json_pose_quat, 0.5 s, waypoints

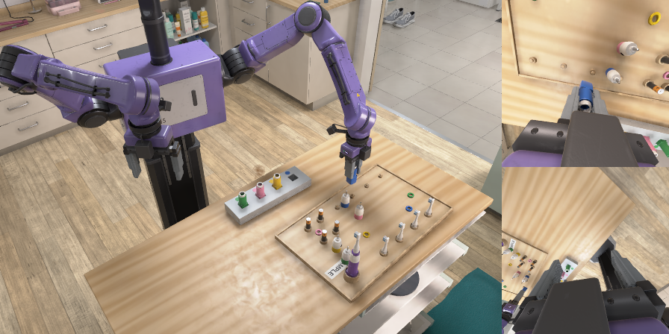R 475 -158 366, -1 0 -100, -57 -82 1, 94. L 481 444 100, 1 0 -100, 23 -97 0, 25. Base. Camera 1244 -270 1004, -69 32 -65, 46 89 -5
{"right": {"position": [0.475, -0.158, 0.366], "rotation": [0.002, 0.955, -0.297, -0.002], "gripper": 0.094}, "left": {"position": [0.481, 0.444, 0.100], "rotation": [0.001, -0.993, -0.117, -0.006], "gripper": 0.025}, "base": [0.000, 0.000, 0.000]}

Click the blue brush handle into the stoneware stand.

{"right": {"position": [0.475, -0.159, 0.366], "rotation": [0.001, 0.955, -0.297, -0.001]}, "left": {"position": [0.361, 0.316, 0.103], "rotation": [-0.002, -0.989, -0.148, -0.001], "gripper": 0.000}}
